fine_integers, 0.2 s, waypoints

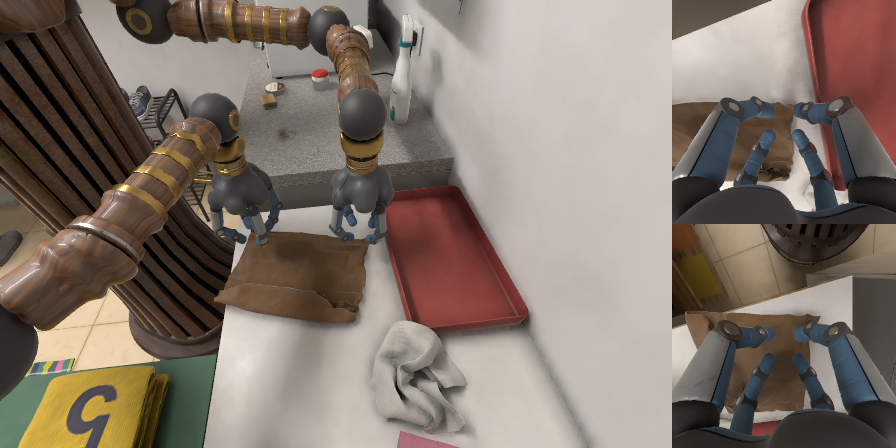R 465 -63 879, 1 -3 -100, 59 81 -2, 44, tips 0 -32 179, 32 0 179, 0 32 179, -31 0 178. L 703 18 879, 0 0 -100, 59 81 0, 44, tips 0 32 179, 32 0 179, 0 -32 179, -31 0 179. Base. Camera 834 -444 1419, -26 62 -74, 94 33 -5
46465,-6298,87923,9700,29724,-358,4396,0,-3189,17883,3151,-14,17901,-20,3166,17871,-3102,-16,17827,70255,1824,87896,9721,29838,36,4389,0,3163,17888,3172,-20,17881,-2,-3186,17903,-3136,-1,17910,0,0,0

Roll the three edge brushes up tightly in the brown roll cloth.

45537,-4822,87812,9620,29670,-568,4367,0,-3228,17848,3119,-14,17833,-20,3179,17842,-3081,-16,17841,70177,1801,87910,9685,29798,-150,4329,0,3161,17925,3163,-20,17906,-2,-3194,17911,-3142,-1,17917,-1,-2,-4
